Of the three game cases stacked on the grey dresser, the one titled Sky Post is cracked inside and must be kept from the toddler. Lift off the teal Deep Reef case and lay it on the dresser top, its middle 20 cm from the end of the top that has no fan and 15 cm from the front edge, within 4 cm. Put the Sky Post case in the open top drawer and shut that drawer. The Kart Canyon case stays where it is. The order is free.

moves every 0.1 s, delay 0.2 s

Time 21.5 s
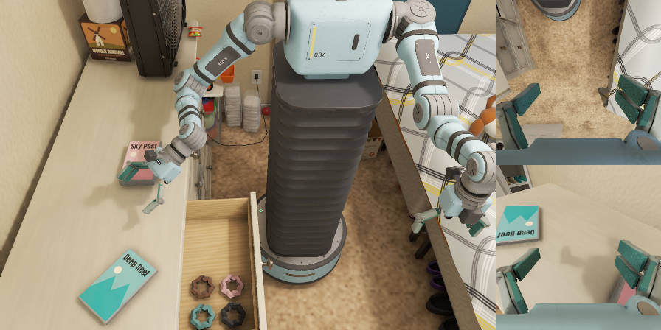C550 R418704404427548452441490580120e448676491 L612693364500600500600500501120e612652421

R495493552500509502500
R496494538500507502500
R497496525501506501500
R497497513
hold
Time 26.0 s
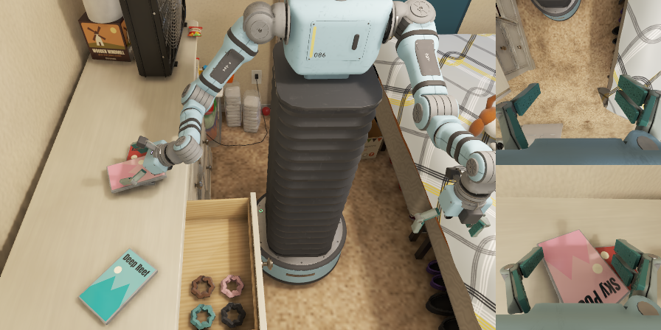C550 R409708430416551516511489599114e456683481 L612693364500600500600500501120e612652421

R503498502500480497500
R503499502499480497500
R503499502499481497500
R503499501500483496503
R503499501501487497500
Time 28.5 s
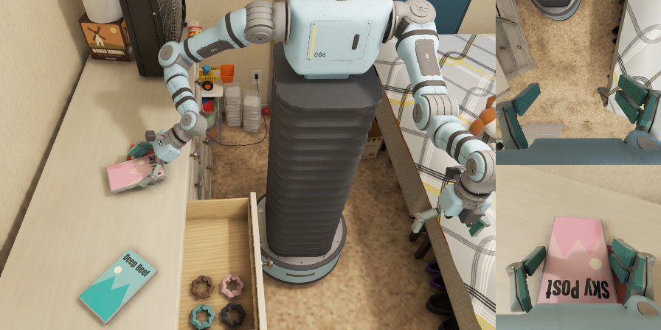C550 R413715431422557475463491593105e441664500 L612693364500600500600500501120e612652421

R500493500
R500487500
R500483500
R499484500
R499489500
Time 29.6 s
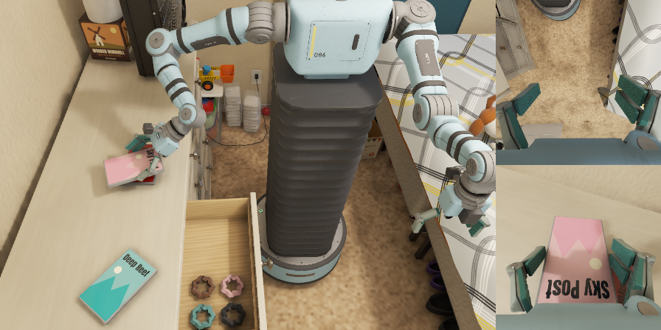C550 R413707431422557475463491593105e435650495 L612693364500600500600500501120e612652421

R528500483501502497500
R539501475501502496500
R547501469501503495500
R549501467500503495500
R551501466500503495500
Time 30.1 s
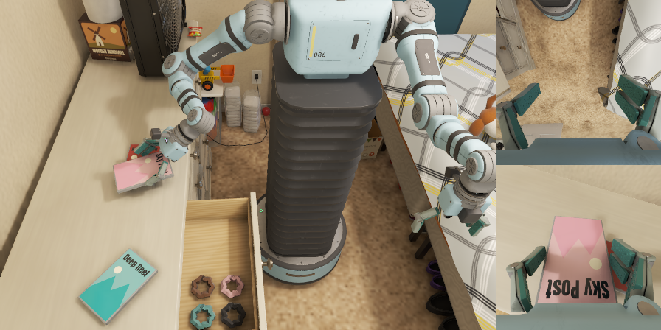C550 R425707423425562479466490593105e453682489 L612693364500600500600500501120e612652421

R551501467501502495500
R550501468501502494500
R551500468501503494500
R551500468501503494500
R550500468501502494500
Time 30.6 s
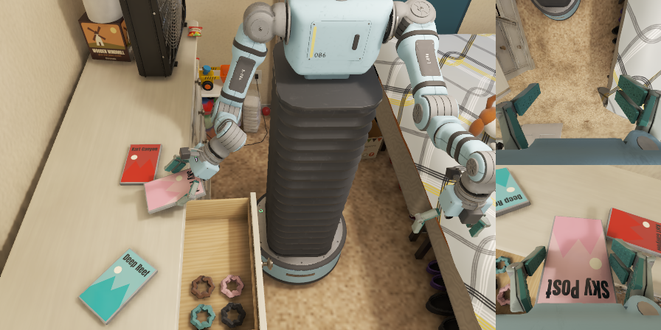C550 R450708405430570485470491595105e489696464 L612693363500600500600500501120e612652421

R550500467501502494500
R548501469501502494500
R542504473500502493500
R533510480500501493500
R518520493500501494500
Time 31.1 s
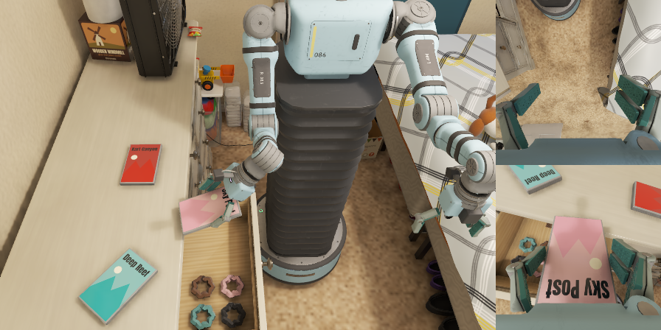C550 R476708389436577492475490596105e512688447 L612693363500600500600500501120e612652421

R503529505500500494500
R493536512500500494500
R488538515501500495500
R485539515501500496500
R484537514500500496500
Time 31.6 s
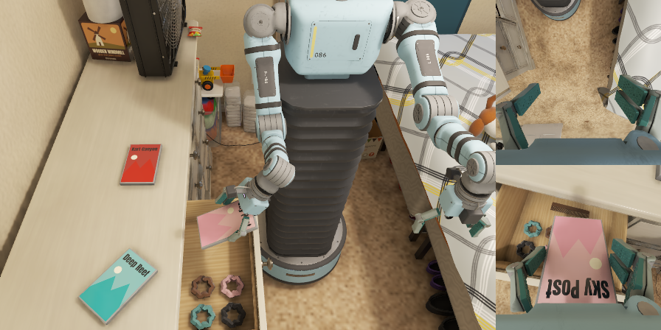C550 R481721388444583493476491597105e511691450 L612693364500600500600500501120e612652421

R483537511500500497500
R482538508
R482535504500499498500
R481533501
R482531500
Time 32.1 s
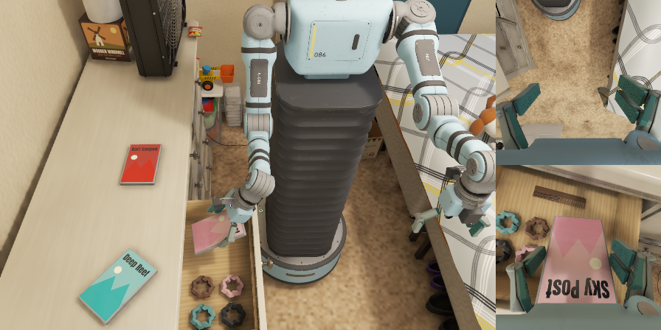C550 R472741393448585495476491597105e502695457 L612693364500600500600500501120e612652421

R484528499499500500500
R487527500
R491526500
R495524500
R498522500
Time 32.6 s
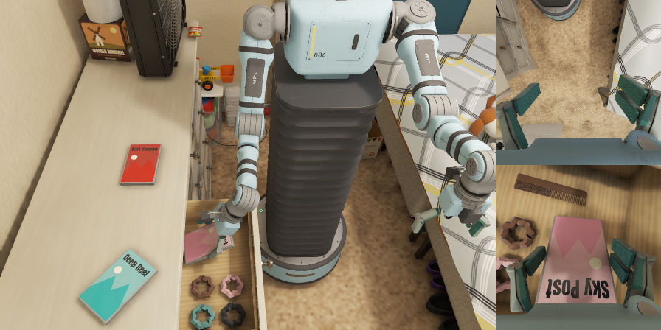C550 R464757393448585495476491597105e497693454 L612693363500600500600500501120e612652421

R499520500
R500515500
R500510500
R500506500
hold
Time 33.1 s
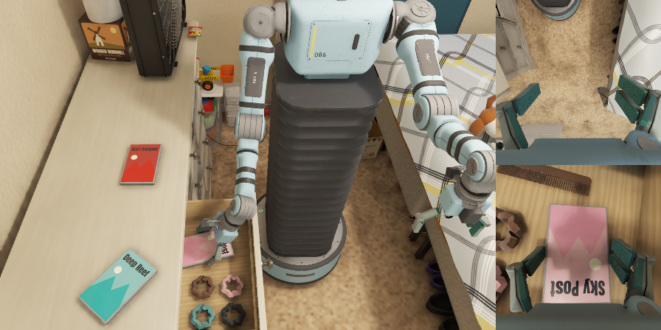C550 R463767393448585494475492597105e498690450 L612693364500600500600500501120e612652421

R500505501501500499515
hold
hold
hold
hold
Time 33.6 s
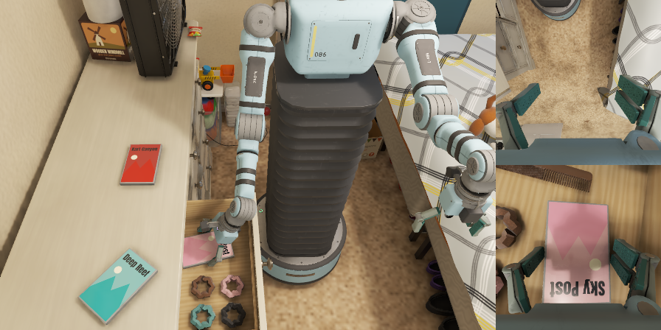C550 R463768393449586494475492597120e498689448 L612693364500600500600500501120e612652421

hold
hold
R501493500
R503486499500499500496
R506476496499497500500
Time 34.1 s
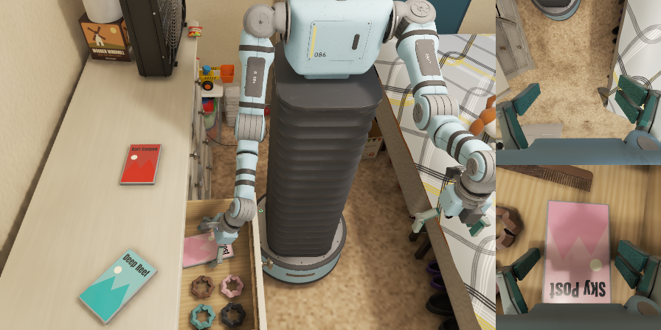C550 R463768393449586494475492597120e498690449 L612693364500600500600500501120e612652421

R510467492497494501487
R513462487496489501500
R515460480495484501486
R517463474495482501500
R520466470496481501483
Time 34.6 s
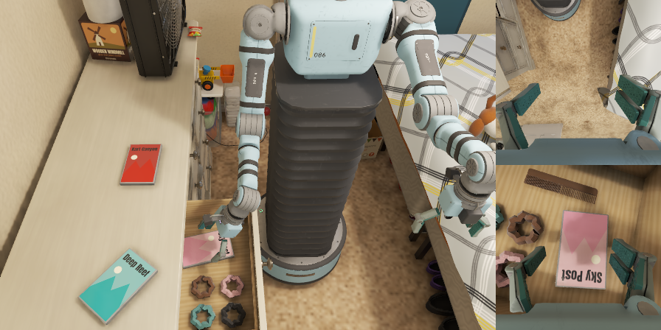C550 R468752389450585484464496593104e499695458 L612693364500600500600500501120e612652421

R525468464497481501500
R530470461498480501482
R533470459498480501500
R534471459498480500483
R534475460497480501500
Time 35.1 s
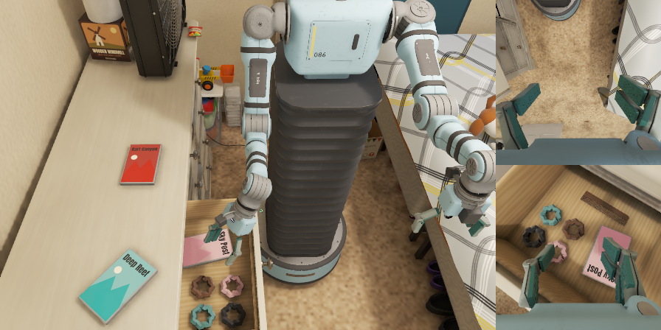C550 R480736371458583464435500576070e505692451 L612693364500600500600500501120e612652421

R535481463495481502484
R537490467492483504500
R538498470488485505484
R540503472486486506500
R540505474485487506485
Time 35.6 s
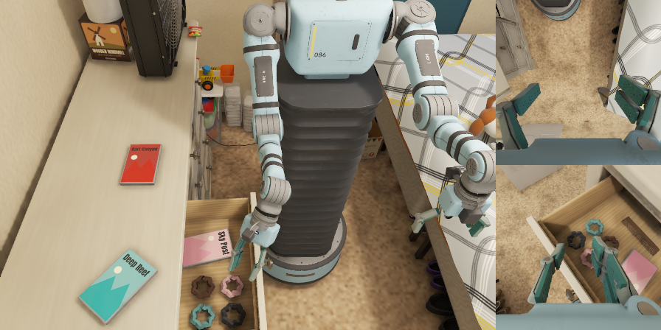C550 R498726352468577446414500551044e514685443 L612693364500600500600500501120e612652421

R540506475485487506500
R537507477486488505494
R530506482489490503500
R520504489493493502500
R510502495
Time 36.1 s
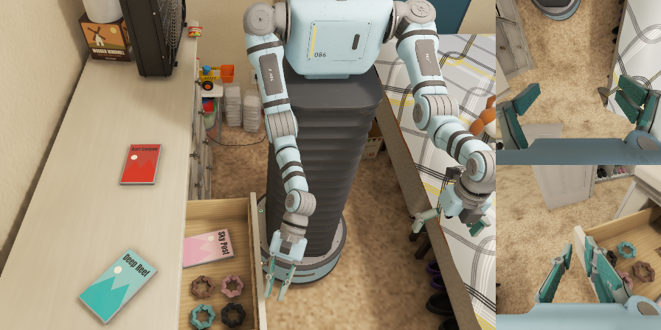C550 R517729339473558423405500532020e521680440 L612693364500600500600500501120e612652421

R505501499498498500500
hold
R500500500500499499500
hold
hold
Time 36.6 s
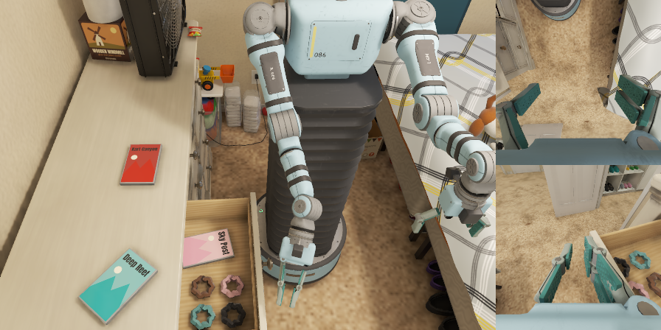C550 R521730337476554419404500528020e522679439 L612693364500600500600500501120e612652421

hold
R500504501e500505500 L500504500e500504500
R500511501e500511500 L500510500e500511500
R500519500e500518500 L500518501e500519500
R500524499e500521498 L500524500e500524500
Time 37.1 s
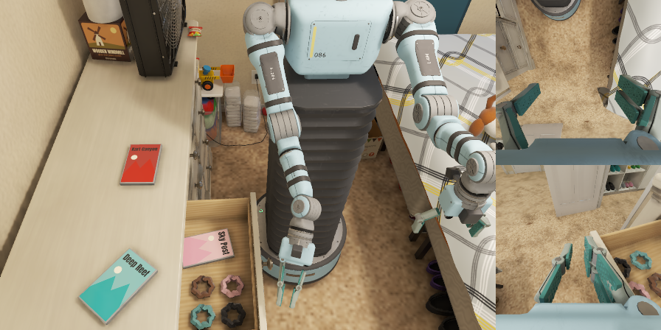C550 R520731337477555419404500528020e522681439 L612694364500600500600500501120e612653421

R500528499e500520496 L500528500e500526500
R500525499e500520497 L500524499e500523500
R501523500e500521499 L500522500e500522500
R500521501e500522500 L500521500e500522500
R500520500e500521500 L500520501e500521500
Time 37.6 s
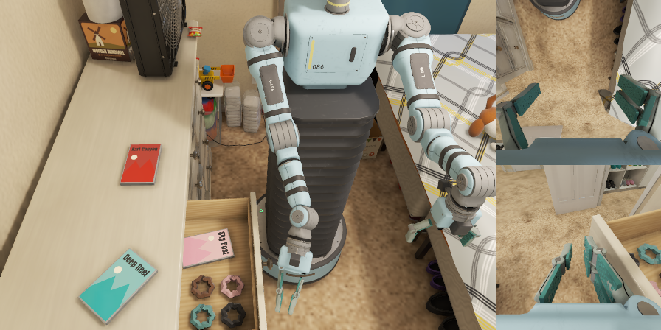C550 R520744337477555419404500528020e521691438 L612707363500600500600500501120e612666422

R500520500e500521500 L500519500e500521500
R500521500e500522500 L500521500e500522500
R500522500e500522500 L500522500e500522500
R500518500e501523502 L500518500e500520499
R500511500e501523504 L500511500e500515499
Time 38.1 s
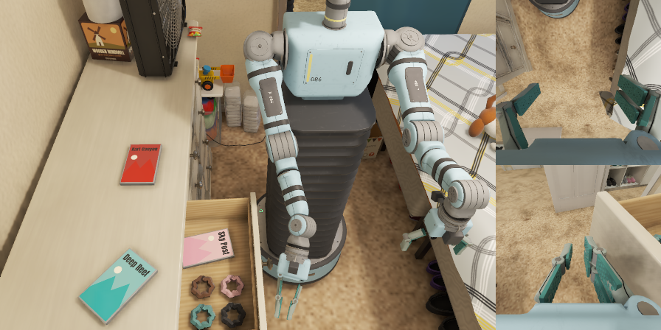C550 R520755337477555419404500528020e521702438 L612718364500600500600500501120e612677422

hold
hold
hold
hold
hold
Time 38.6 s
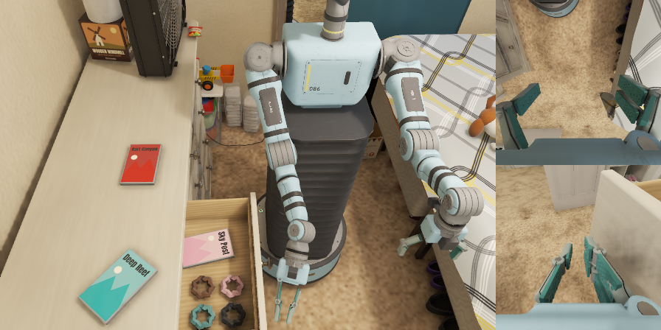C550 R520759337477555420404500528020e522708439 L612721363500600500600500501120e612681421

R497501500
R494500500
R488499500
R481499500500501500500
R472499501500502501500
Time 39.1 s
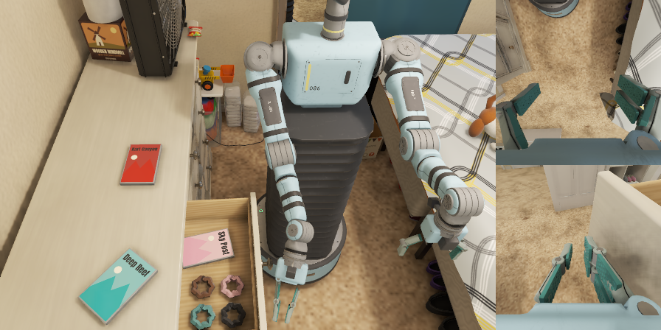C550 R518758337477555419404500528020e520709439 L612722363500600500600500501120e612681421

R466498502501504502500
R458496502501507503500
R452494503501508503500
R448493504501509503500
R448493505502510503500
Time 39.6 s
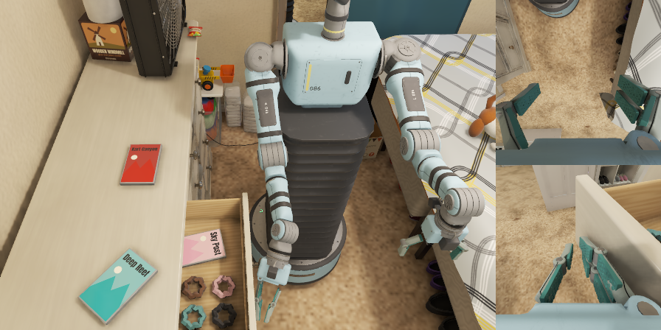C550 R501757337470555422406497535017e513712440 L613722363500600500600500501120e612681421

R450494505502510503500
R450494505501509504500
R449494505501509504500
R450493505501509503500
R453493505502509503500
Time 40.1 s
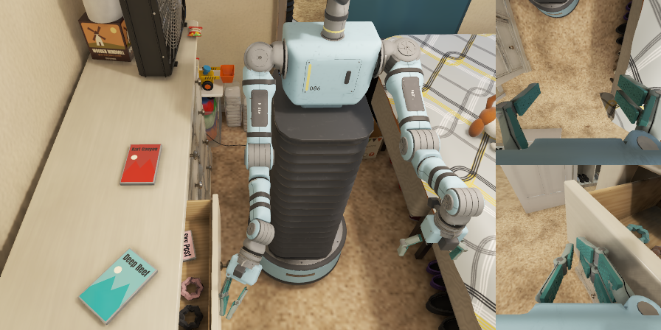C550 R476755339456556430413492548016e503711439 L612722363500600500600500501120e612681421

R458494505501508503500
R469496503501505502500
R477498502500503501500
R484499501
R487499501
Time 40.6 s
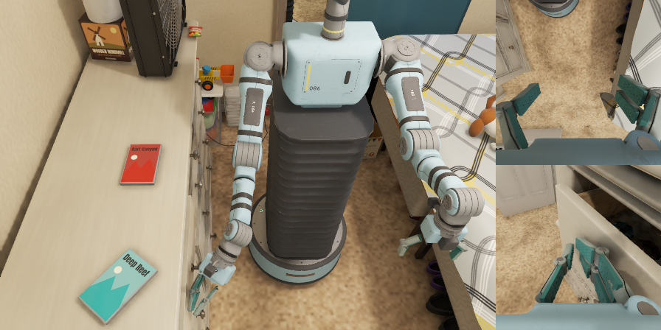C550 R458753340448556435418488556016e495706436 L612722363500600500600500501120e612681421

R491500501
R494500501
hold
hold
hold
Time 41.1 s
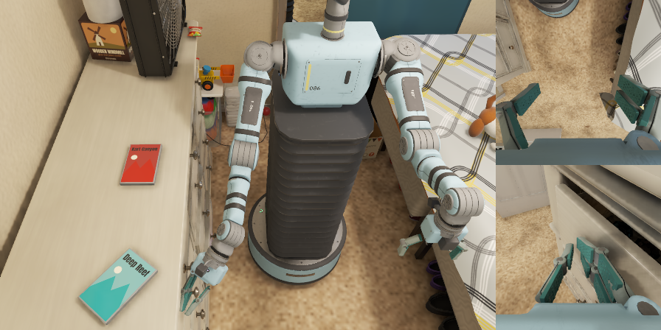C550 R454753341448556435418489557016e493705435 L612722363500600500600500501120e612681421

R498500501
R496500501
R495500500
R495500500
hold
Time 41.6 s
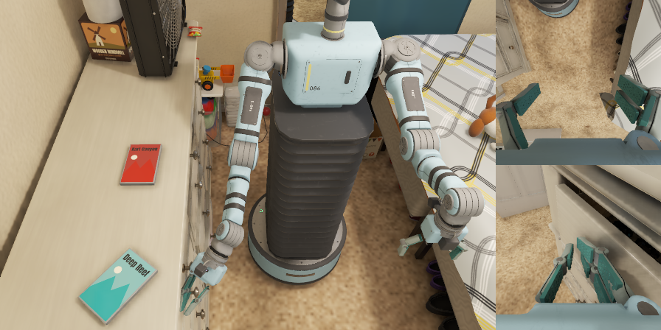C550 R453753341447556436418488557017e492705435 L612722363500600500600500501120e612681421

hold
hold
R498500501
R497500501
R496500501
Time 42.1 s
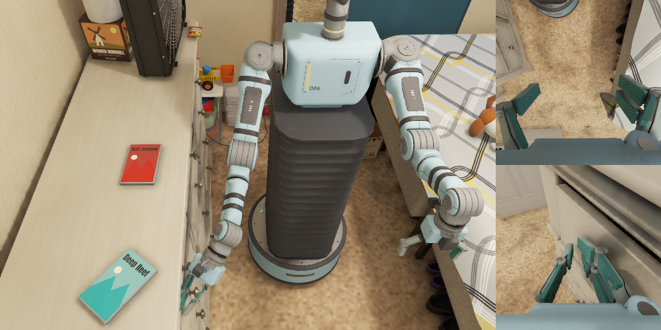C550 R452753340447555436418488557017e492704435 L612722363500600500600500501120e612681421

R496500500
R496500500
hold
hold
hold
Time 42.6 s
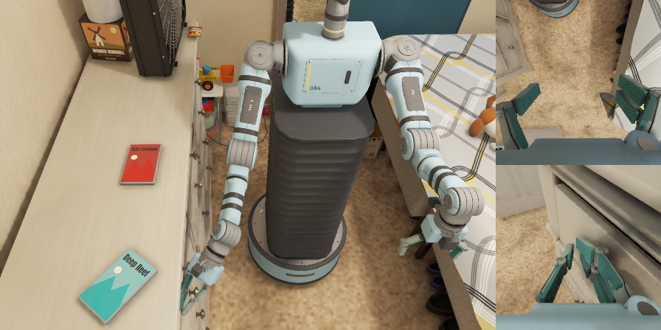C550 R451753341447556436418488557016e491704435 L612722364500600500600500501120e612681421

R497500500
R495500500
R494500499
R494500499
hold
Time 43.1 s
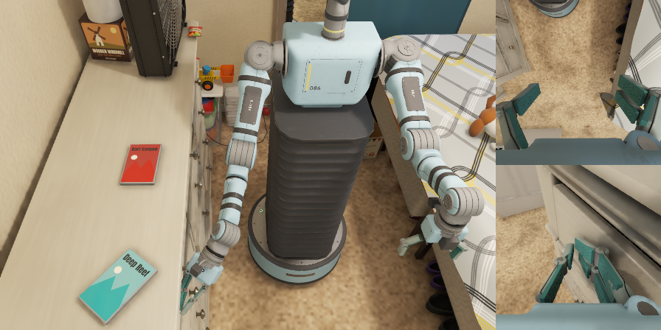C550 R451753341447556436418488557015e491704434 L613722364500600500600500501120e612681421

hold
hold
hold
R503499500
R510499500
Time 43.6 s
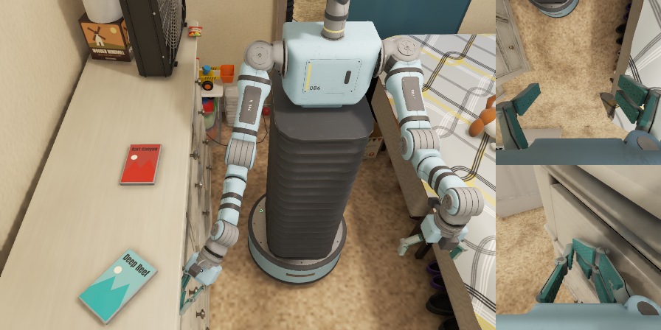C550 R450753341447556436419488557014e491703434 L612722364500600500600500501120e612681421

R523500501
R534500502500500500529
R542496502
R545494502500500500540
R546491502500500500540 L500500500
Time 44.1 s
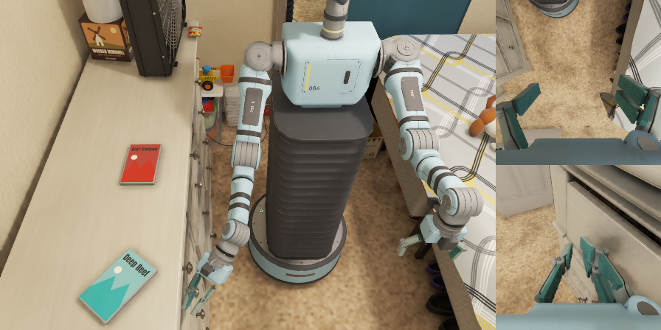C550 R462752341447556436419488557034e497708437 L612722363500600500600500501120e612681421

R543490502500500500540
R534491502500500500540
R523494501500500500527
R512497501
R504499500
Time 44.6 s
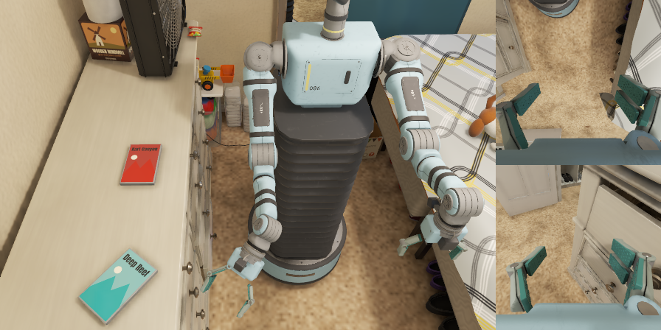C550 R481748342447556436419488557120e509711439 L612722363500600500600500501120e612681421

hold
hold
hold
hold
hold
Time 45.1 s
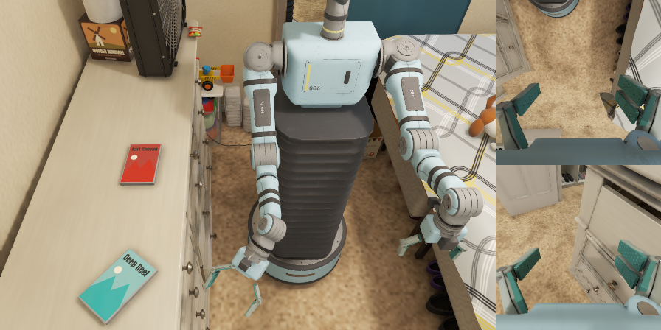C550 R482748342447556436419488557120e510711439 L612722363500600500600500501120e612681421

hold
hold
hold
hold
hold
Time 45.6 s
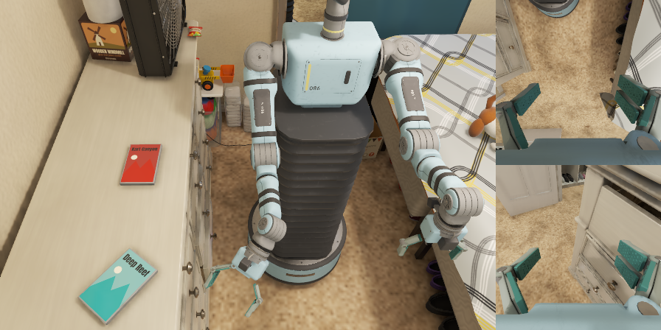C550 R482748342447556436419488557120e510711439 L612722363500600500600500501120e612681421

done
